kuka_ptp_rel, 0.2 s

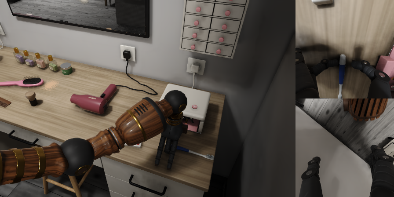R joints -13 0 126 0 -114 -90, 348 -237 726, 0 0 -100, 0 100 0, 126, tips 0 -75 145, 23 74 147, 0 74 147, -23 74 147. L joints 46 14 53 10 -99 -144, 678 384 780, 0 0 -100, 71 70 0, 30, tips 0 25 129, 23 -103 129, 0 -23 130, -23 -103 129. Torso joints 696. Camera 380 -65 1492, 30 69 -66, 91 -41 0

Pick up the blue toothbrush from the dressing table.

L: GRIP(24.3)
L: SET_middle({middle_x 0.0, middle_y 2.6, middle_z -0.1})
